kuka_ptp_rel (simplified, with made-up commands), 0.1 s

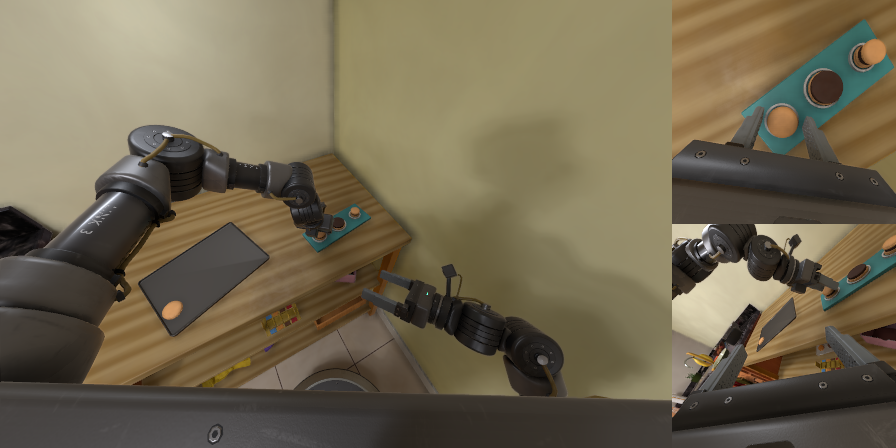R joints -13 18 3 139 -61 -12 -104, 353 -90 156, 48 86 -17, 66 -48 -57, 110. L joints 88 10 -115 89 -55 -24 -23, 596 69 46, 39 -7 -92, -18 -98 0, 55. Torso joints 817. Base. Camera 127 2 648, 64 1 -77, 2 -100 0

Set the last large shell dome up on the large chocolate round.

R: PTP_REL {A1 -0.01, A2 0.00, A3 0.00, A4 0.06, A5 0.00, A6 -0.03, A7 0.02}
L: PTP_REL {A1 0.97, A2 0.70, A3 0.50, A4 1.65, A5 -1.02, A6 0.14, A7 0.91}
